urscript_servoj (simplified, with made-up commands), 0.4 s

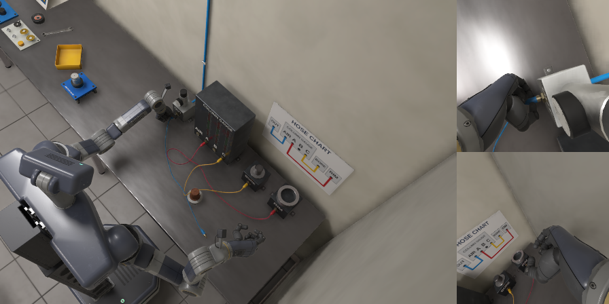R joints 64 62 -5 112 45 -106 70, 437 -462 397, 78 37 -50, 42 -91 0, 10, tips 17 29 106, 17 65 108, 7 44 74, -10 40 66, -21 39 59. L joints 19 53 -27 55 21 -86 110, 676 243 31, 41 -57 -71, 4 -76 64, 1, tips 16 -35 105, 19 -58 107, 7 -45 62, -10 -44 56, -22 -42 51. Torso joints 527. Base. Camera 45 -571 1607, 39 27 -88, 71 -69 10
right: servoj([1.1088, 1.0815, -0.0915, 1.9570, 0.7848, -1.8482, 1.2156])
right: rq_move(228)
right: set_thumb([0.017, 0.029, 0.106])
right: set_index([0.017, 0.065, 0.108])
right: set_middle([0.007, 0.044, 0.074])
right: set_ring([-0.010, 0.040, 0.066])
right: set_little([-0.021, 0.039, 0.059])
left: servoj([0.3381, 0.9331, -0.4711, 0.9606, 0.3674, -1.5049, 1.9228])
left: rq_move(253)
left: set_thumb([0.016, -0.035, 0.105])
left: set_index([0.019, -0.058, 0.107])
left: set_middle([0.007, -0.045, 0.062])
left: set_ring([-0.010, -0.044, 0.056])
left: set_little([-0.022, -0.042, 0.051])
set_torso([0.527])
set_base([0.000, 0.000, 0.0000])

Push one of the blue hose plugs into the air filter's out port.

right: servoj([1.1046, 1.0799, -0.0974, 1.9525, 0.7782, -1.8424, 1.2150])
right: set_middle([0.007, 0.044, 0.073])
right: set_ring([-0.010, 0.040, 0.065])
left: servoj([0.3172, 0.9697, -0.4660, 0.8956, 0.3721, -1.4737, 1.9164])
left: rq_move(255)
left: set_thumb([0.022, -0.056, 0.092])
left: set_index([0.024, -0.038, 0.092])
left: set_middle([0.007, -0.045, 0.063])
left: set_ring([-0.011, -0.043, 0.055])
set_base([0.000, 0.000, -0.0004])
